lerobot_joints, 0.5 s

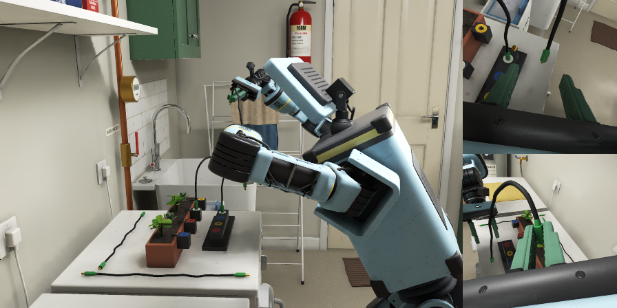R joints 129 53 -61 85 -41 66 -60, 544 -192 1304, 22 94 -26, 91 -10 40, 11. L joints 148 43 -106 129 -90 33 27, 436 12 1064, 29 -72 -63, -92 -39 1, 55. Torso joints 382. Base. Camera -22 1327 1447, 35 -91 -22, -94 -35 -2
{"right_j1.pos": 129.3, "right_j2.pos": 52.8, "right_j3.pos": -60.6, "right_j4.pos": 84.8, "right_j5.pos": -41.2, "right_j6.pos": 66.2, "right_j7.pos": -59.6, "right_grip.pos": 10, "left_j1.pos": 148.3, "left_j2.pos": 43.0, "left_j3.pos": -105.8, "left_j4.pos": 129.0, "left_j5.pos": -90.2, "left_j6.pos": 32.6, "left_j7.pos": 26.7, "left_grip.pos": 50, "t1.pos": 381.7, "forward.pos": 0.0, "left.pos": 0.0, "turn_left.pos": 0.0}

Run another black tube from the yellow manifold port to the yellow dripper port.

{"right_j1.pos": 129.1, "right_j2.pos": 52.8, "right_j3.pos": -60.6, "right_j4.pos": 84.9, "right_j5.pos": -41.2, "right_j6.pos": 66.0, "right_j7.pos": -59.6, "right_grip.pos": 0, "left_j1.pos": 143.5, "left_j2.pos": 31.0, "left_j3.pos": -107.3, "left_j4.pos": 123.5, "left_j5.pos": -104.0, "left_j6.pos": 31.3, "left_j7.pos": 39.9, "left_grip.pos": 31, "t1.pos": 382.3, "forward.pos": 0.0, "left.pos": -0.1, "turn_left.pos": 0.0}
